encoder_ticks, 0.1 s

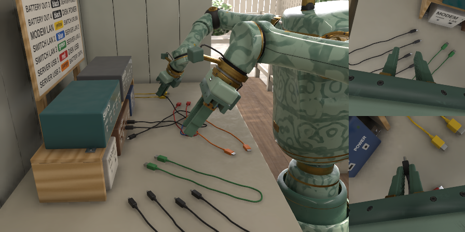R joints 113 45 -120 111 -153 93 -93, 564 -295 882, 45 -36 -82, -64 -77 -1, 11. L joints 22 96 1 127 104 -82 64, 476 404 1041, 57 1 -82, 1 -100 -1, 30. Torso joints 257. Base. Camera 508 1023 1324, 0 -92 -39, -100 1 -2
3329,2559,679,3307,311,3102,988,11,2303,3145,2063,3493,3229,1119,2772,30,257,0,0,2048

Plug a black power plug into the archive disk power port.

3326,2598,684,3318,320,2977,886,0,2300,3146,2065,3493,3229,1120,2772,30,257,0,0,2048
